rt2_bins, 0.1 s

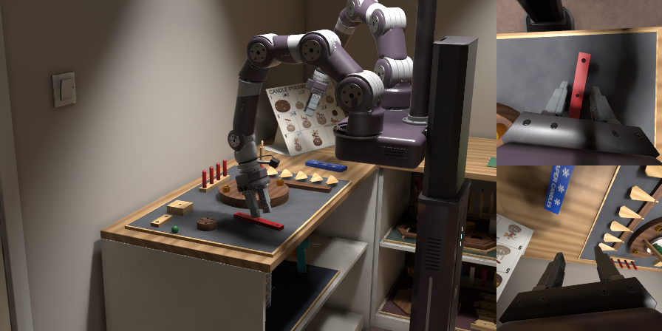R 435 -445 233, 31 15 -94, -44 90 0, 56. L 348 173 52, -33 8 -94, 24 97 0, 43. Base. Camera -409 1840 728, 42 -87 -28, -90 -43 0

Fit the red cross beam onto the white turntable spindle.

0 128 128 128 128 128 128 103 128 128 123 128 128 128 137 128 128 128
